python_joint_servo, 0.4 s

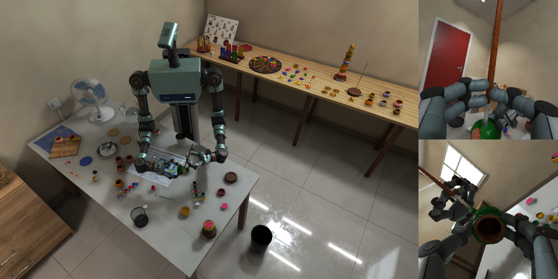R joints 16 -1 75 87 -80 49, 543 4 186, 17 99 -2, 66 -12 -74, 37, tips 0 -27 146, 12 27 147, -12 27 146. L joints 7 4 88 113 -67 6, 546 61 274, 37 -87 33, -93 -34 15, 0, tips 0 10 129, 12 -7 131, -12 -8 130. Torso joints 725. Base. Camera 1446 210 1377, -69 -1 -72, 2 100 -3
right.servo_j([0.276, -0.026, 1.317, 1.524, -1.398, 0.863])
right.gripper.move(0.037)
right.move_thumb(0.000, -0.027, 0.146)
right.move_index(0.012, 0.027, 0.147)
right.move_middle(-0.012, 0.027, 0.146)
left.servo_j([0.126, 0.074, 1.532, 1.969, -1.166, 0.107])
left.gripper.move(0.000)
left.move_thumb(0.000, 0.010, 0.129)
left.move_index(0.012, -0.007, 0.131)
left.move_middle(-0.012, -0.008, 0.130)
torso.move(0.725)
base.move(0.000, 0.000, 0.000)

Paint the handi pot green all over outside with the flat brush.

right.servo_j([0.280, -0.026, 1.306, 1.536, -1.401, 0.006])
right.gripper.move(0.022)
right.move_thumb(0.000, -0.013, 0.142)
right.move_index(0.012, 0.014, 0.143)
right.move_middle(-0.012, 0.015, 0.143)
left.servo_j([0.126, 0.073, 1.546, 1.940, -1.140, 0.162])
left.move_thumb(0.000, -0.006, 0.118)
left.move_index(0.012, 0.008, 0.121)
left.move_middle(-0.012, 0.004, 0.122)
